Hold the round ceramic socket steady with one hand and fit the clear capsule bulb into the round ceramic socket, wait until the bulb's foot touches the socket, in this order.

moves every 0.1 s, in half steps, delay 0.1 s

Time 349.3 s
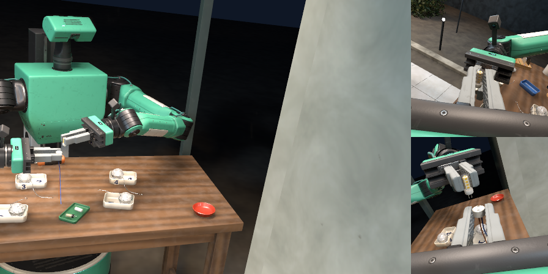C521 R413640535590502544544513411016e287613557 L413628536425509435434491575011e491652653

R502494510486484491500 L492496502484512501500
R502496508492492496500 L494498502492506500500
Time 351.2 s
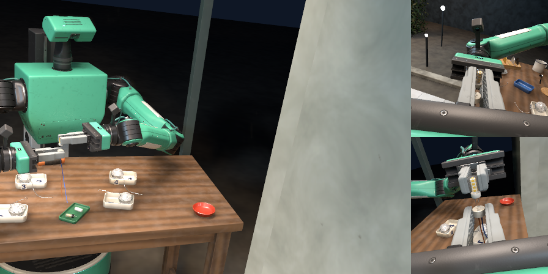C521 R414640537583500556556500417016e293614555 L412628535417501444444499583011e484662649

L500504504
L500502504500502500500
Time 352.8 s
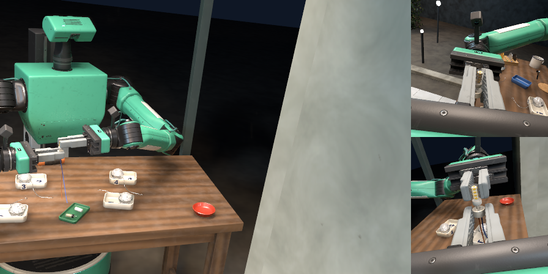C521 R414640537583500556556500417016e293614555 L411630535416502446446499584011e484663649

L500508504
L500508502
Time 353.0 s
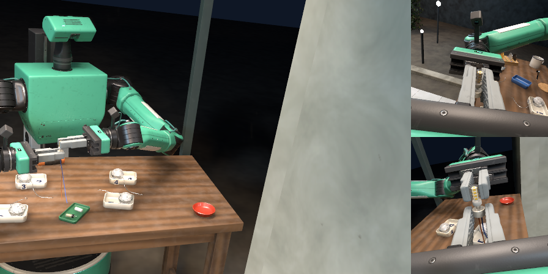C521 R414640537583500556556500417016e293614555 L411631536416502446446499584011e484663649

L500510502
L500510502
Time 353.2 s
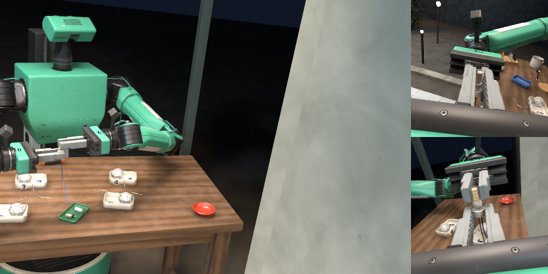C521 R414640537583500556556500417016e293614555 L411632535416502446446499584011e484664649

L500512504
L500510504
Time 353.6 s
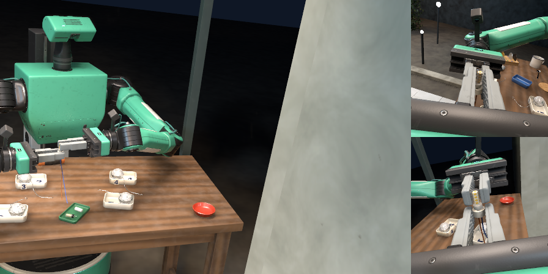C521 R414641537583501556556500417016e293614555 L411633536416501446446499584011e484665649

hold
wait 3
L500504502
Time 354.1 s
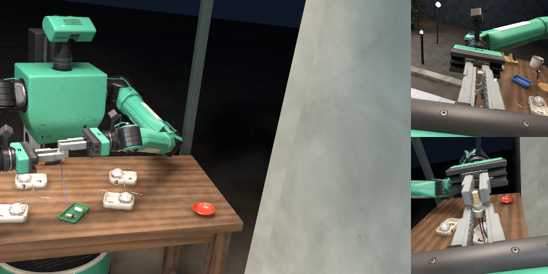C521 R413640537583501556556500417016e293614555 L411632536416501446446499584011e484665649

L500500502
L500496502
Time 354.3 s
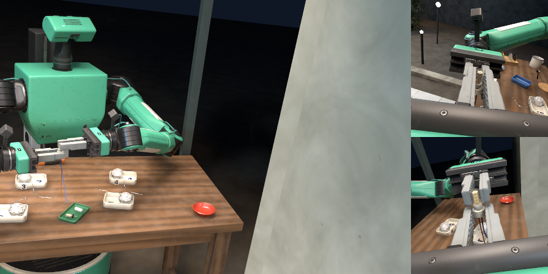C521 R413640537583501556556500417016e293614555 L411632535416502446446499584011e484665649

R502496502 L502494502
L502494502
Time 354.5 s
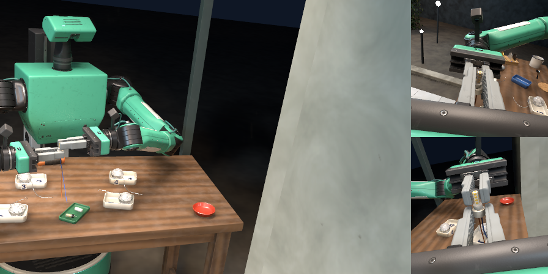C521 R413640537583500556556500417016e293614555 L411632535416502446446499584011e484664649

hold
hold
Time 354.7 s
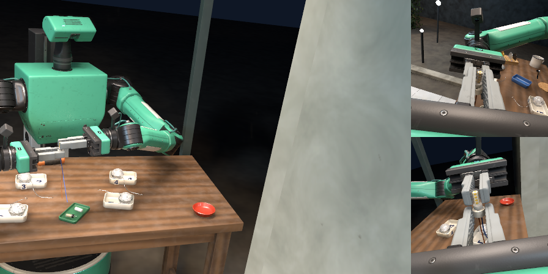C521 R414640537583500556556500417016e293614555 L412631535416503446446499584011e484663649

hold
hold
R500500504 L500496504
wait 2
L500496504500500500519
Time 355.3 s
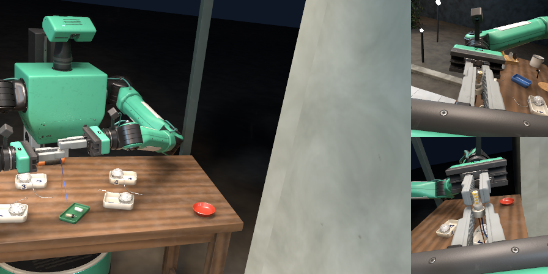C521 R414639537583500556556500417016e293614555 L411631535416503446446499584011e484663649

hold
hold
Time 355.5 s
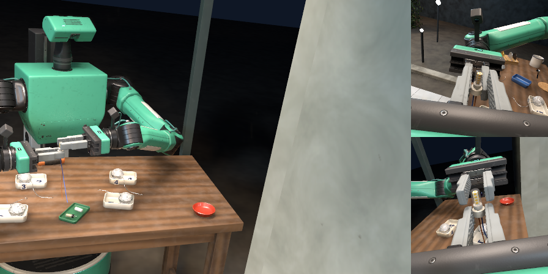C521 R414640537583500556556500417016e293614555 L411631536416503446446499584030e484663649

hold
L502498504
L510498508
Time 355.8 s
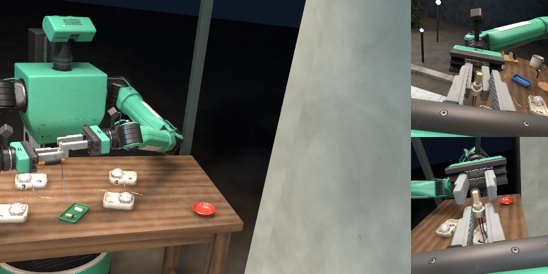C521 R414640537583500556556500417016e293614555 L412631536416503446446499584030e484663649

L521496513
L531492518
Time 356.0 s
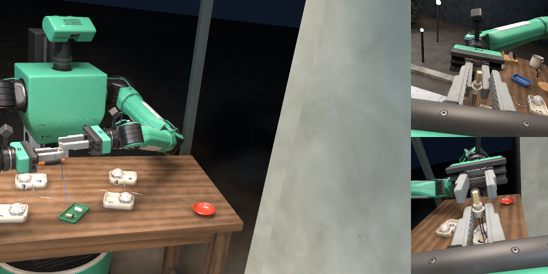C521 R414640537583500556556500417016e293614555 L413631536416503446446499584030e485663649

L539490518504496500500
R506498506506506504500 L551484512514488501500
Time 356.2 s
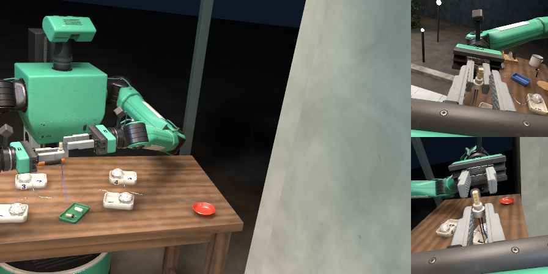C521 R414640537583500556556500417016e293614555 L418630538417504445445497583030e488663652

R516498509512514509500 L564474509522482499500
R531498518517524513500 L580458504530476497500
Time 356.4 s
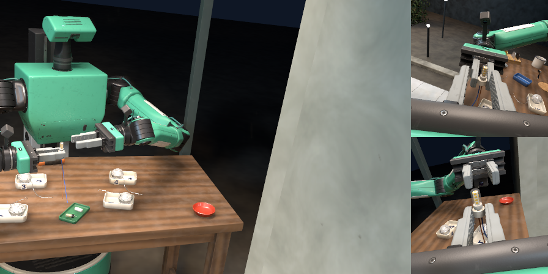C521 R415640537586500552552506415016e292613555 L425628539421509440439491579030e493657656

R549498526521530515500 L594444497536470498500
R568500537527534517500 L598432495538468498500
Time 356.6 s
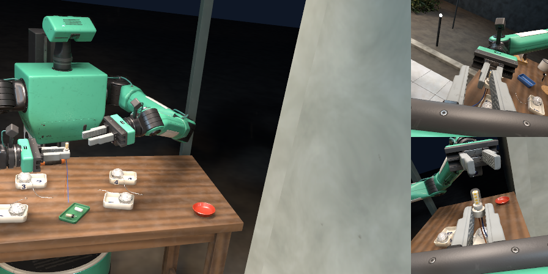C521 R419640539589501545544513411016e291613556 L432624538426515435433484573030e495652658

R582500546531536520500 L596424495536468498500
R593502555531538522500 L590418496536470498500
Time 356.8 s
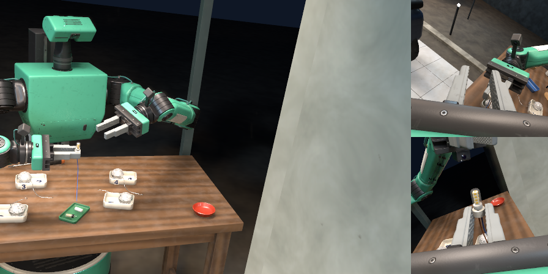C521 R429640544595503530528529408016e293611556 L445614537436528428423473558030e498632662

R597506559531540522500 L582416502534472498500
R584506552525532519500 L562430509526478497500
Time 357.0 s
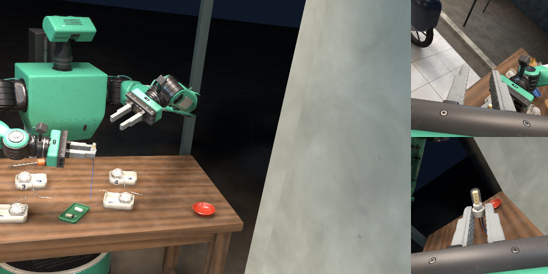C521 R441640550598508516512541410016e298612554 L454605537444538427418466545030e496620662

R564506543521524515500 L541446512518482499500
R556506541517520513500 L533454512516486499500
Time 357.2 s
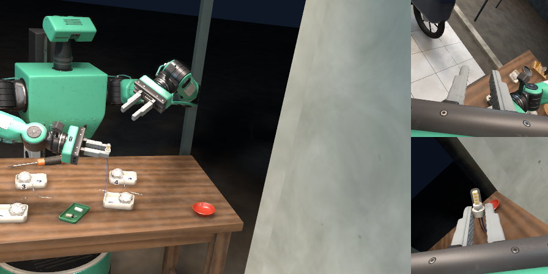C521 R448641555599513508501549413016e302618552 L459599538449544426415464537030e495614663

R562506543519524515500e567620471 L531456512516488499500
R580506550525532517500e607600481 L527458515514488499500
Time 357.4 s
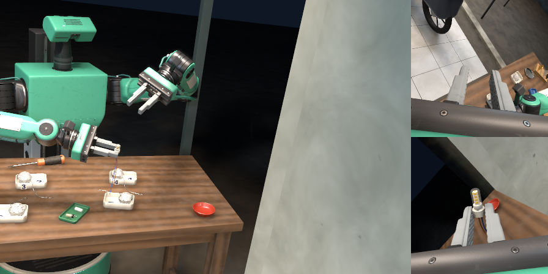C521 R455642559598519501490554417016e309631548 L463595538453549427413462531030e492609663

R593506557529540517500e640566495 L525456523510490498500
R597510563533542520500e656530509 L529448529
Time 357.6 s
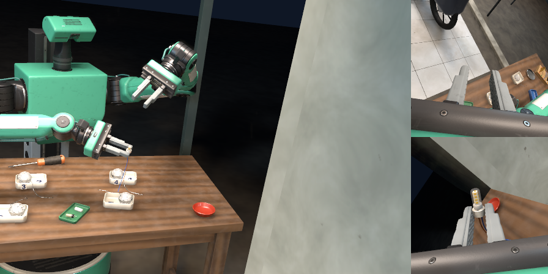C521 R462643563597524493479560423016e315636547 L465592540455552427412461527030e492606663

R593512563533542522500e655498523 L526444533502498500500
R587516558533542524500e650470537 L520450535
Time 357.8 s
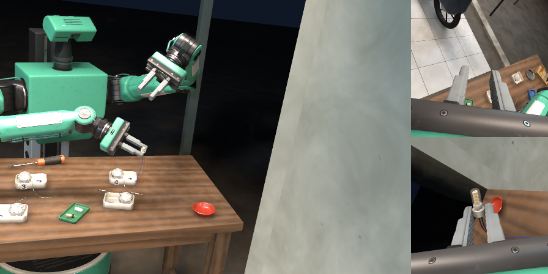C521 R472644569593533482463568436016e331639548 L468586543456553427411461525030e491603664

R578520554533542524500e644462549 L513460529
R566520547531542524500e626468554 L509470522
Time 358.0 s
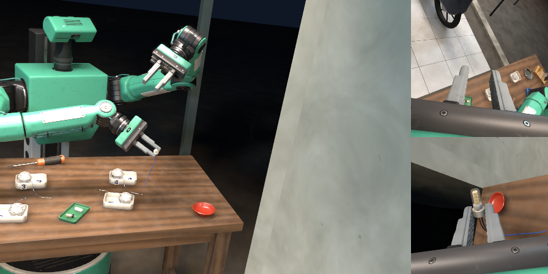C521 R484647576583547471445571457016e355634554 L471580547456553427411461525030e490599667

R556524543533542524500 L503484514
R548526538533540524500 L500492506
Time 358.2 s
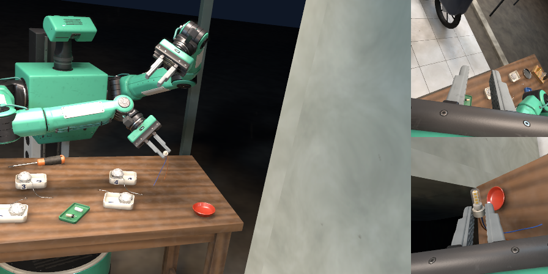C521 R489649579576555466436571470016e362633557 L471578548456553427411461525030e490598667

R538530534533540522500
R527532527531542522500
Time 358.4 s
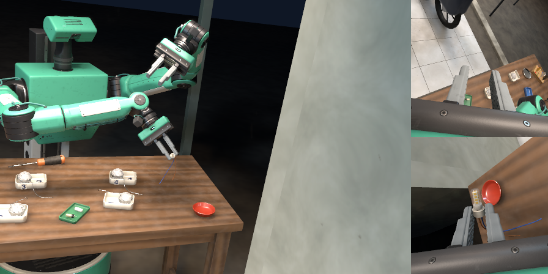C521 R495652583566566463427567490016e373631564 L472578548456553427411461525030e490598667

R517536521533542524500
R509538516533540522500
